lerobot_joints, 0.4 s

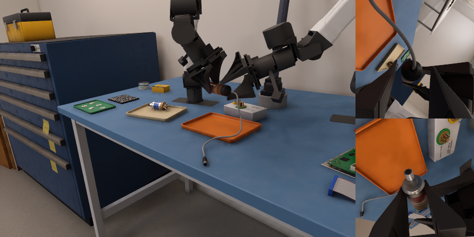R joints 31 6 101 69 58 -35, 267 -99 122, -22 49 -85, -88 29 39, 31. L joints 61 -10 149 -28 88 -70, 287 -38 122, 42 -84 -34, 46 -13 88, 55. Camera 975 303 308, -75 -57 -33, -58 81 -7
{"right_j1.pos": 30.5, "right_j2.pos": 5.9, "right_j3.pos": 100.6, "right_j4.pos": 69.4, "right_j5.pos": 58.1, "right_j6.pos": -35.5, "right_grip.pos": 41, "left_j1.pos": 61.0, "left_j2.pos": -10.3, "left_j3.pos": 148.9, "left_j4.pos": -28.5, "left_j5.pos": 87.7, "left_j6.pos": -70.3, "left_grip.pos": 74}

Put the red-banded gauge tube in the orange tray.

{"right_j1.pos": 30.6, "right_j2.pos": 5.9, "right_j3.pos": 100.6, "right_j4.pos": 68.1, "right_j5.pos": 58.1, "right_j6.pos": -35.9, "right_grip.pos": 28, "left_j1.pos": 61.8, "left_j2.pos": -16.1, "left_j3.pos": 150.3, "left_j4.pos": -25.4, "left_j5.pos": 87.4, "left_j6.pos": -70.0, "left_grip.pos": 74}
